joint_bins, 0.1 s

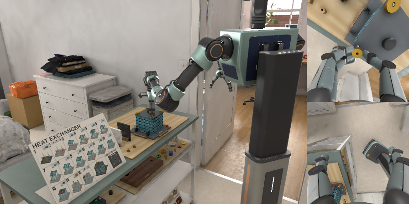R joints 36 -9 77 -9 -113 148, 583 -168 227, -1 0 -100, -83 -56 1, 126, tips 0 -80 143, 12 78 144, -12 79 144. L joints 5 39 101 40 -103 168, 438 422 176, 0 0 -100, 94 -33 0, 18, tips 0 19 145, 12 -17 147, -12 -16 146. Torso joints 917. Base. Camera -940 847 759, 90 -28 -33, -31 -95 -3

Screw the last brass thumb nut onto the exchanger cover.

128 128 128 128 128 128 255 128 128 128 128 128 128 128 128 128 128 128 127 128 129 127 6 128 128 128 128 129 128 128 128 128 128 128 128 128
